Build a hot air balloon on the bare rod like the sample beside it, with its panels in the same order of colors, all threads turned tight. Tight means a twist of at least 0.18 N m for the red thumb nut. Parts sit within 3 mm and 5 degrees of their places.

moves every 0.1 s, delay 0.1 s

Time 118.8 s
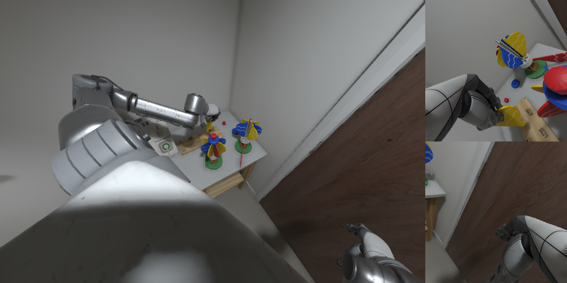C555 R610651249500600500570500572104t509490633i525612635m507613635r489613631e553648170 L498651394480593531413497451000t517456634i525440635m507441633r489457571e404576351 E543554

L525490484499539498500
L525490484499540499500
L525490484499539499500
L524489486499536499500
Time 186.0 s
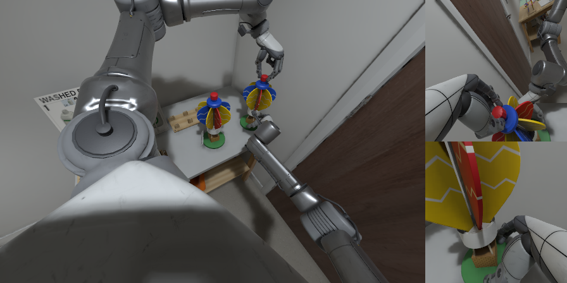C555 R559647386465573558585499553070t512508634i526595636m509595634r489544570e580619258 L557584391500600501416500554019t516467634i526431636m507432635r489453560e458532373 E543554

L501499499499549501500t500487497
L501499499499539501500t500487496e551502496
L501499499499523502500t500487496
L501499499500509502500t500487496
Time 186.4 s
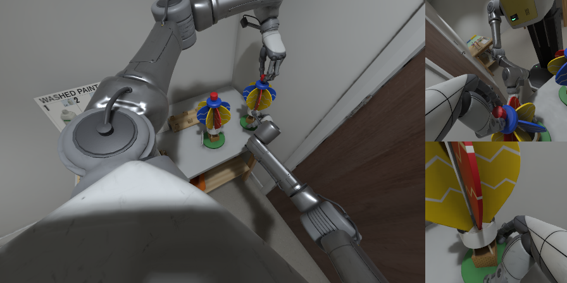C555 R559647386465573558585499553070t512508634i526595636m509595634r489544570e580619258 L557584391501600500468500595019t516466634i526431636m507432635r489453560e478536373 E543554

Lt500487496
Lt500487496
Lt500492498i499506499m500504499
L501499499500499501500t500498500i500501500m500501500
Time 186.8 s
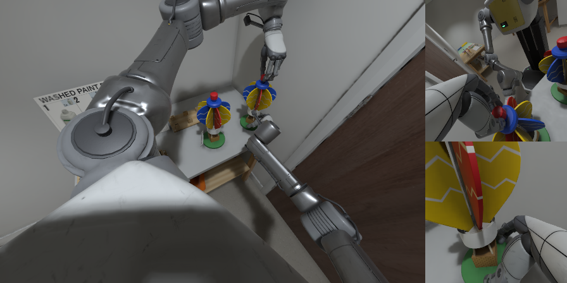C555 R559647386465574558585499553070t512509634i526595636m509596634r489544570e580619258 L557584391500600500476500597019t516467634i526431636m507432635r489453560e482535372 E543554

L500500499500496500500t500501500i500499500m500499500
L500500499500488500500
L500500500500477500500i500499500m500499500
L500500499500460500500t500500499i500499500m500499500e459492503
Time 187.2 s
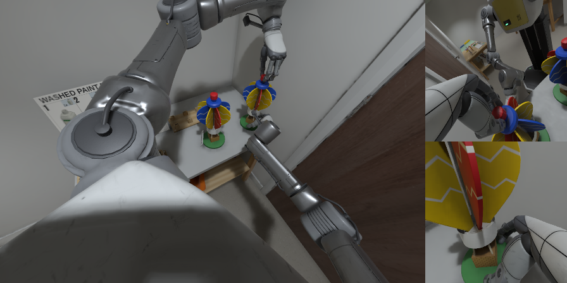C555 R559647386465573558585499553070t512509634i526595636m509595634r489544570e580619258 L557584391500600500469500595022t515469634i526429636m507430636r489453560e479535372 E543554

L499500499500447500500t500503500i500496500m500496500
L498499499500441500500t499504500m500496500e441479494
L499499498501442499500
L501499498501446499500r500502505
